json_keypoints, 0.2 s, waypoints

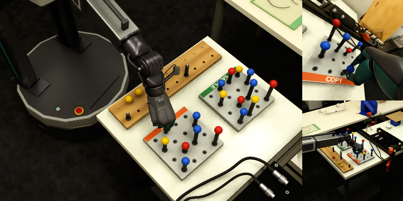R 766 -248 88, 0 0 -100, 82 -57 0, 4, tips 16 30 122, 15 66 123, 7 33 70, -8 29 64, -17 31 56. Base. Camera 1087 -784 1239, -31 43 -85, 82 57 -1
{"arm": {"points": [766.6, -248.8, 208.3, 756.4, -241.3, 88.3, 776.5, -255.3, 88.3], "thumb": [16.1, 29.9, 121.8], "index": [15.3, 65.7, 122.7], "middle": [7.5, 32.9, 70.3], "ring": [-7.8, 28.6, 63.6], "little": [-17.2, 30.8, 56.3]}, "base": [0.0, 0.0, 0.000]}

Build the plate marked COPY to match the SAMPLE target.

{"arm": {"points": [766.1, -248.8, 206.3, 757.6, -242.5, 86.4, 774.1, -253.8, 86.3], "thumb": [15.9, 39.3, 118.8], "index": [16.3, 58.0, 121.7], "middle": [7.4, 32.9, 70.2], "ring": [-8.7, 29.0, 63.2], "little": [-16.4, 30.8, 57.2]}, "base": [-0.1, -0.1, 0.000]}
